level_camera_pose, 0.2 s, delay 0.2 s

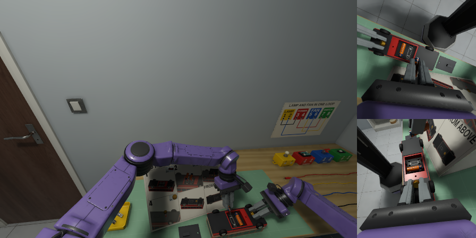R 336 635 306, -74 66 -10, -13 0 99, 16. L 210 575 313, 8 94 -33, -95 -3 -30, 12. Base. Camera 721, 0 47 88, 100 0 0
R584659327426566490487500599016 L552644328508594467405497470012 B500500500

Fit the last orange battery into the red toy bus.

R584660326426567490486500599000 L561656323506591458401500486000
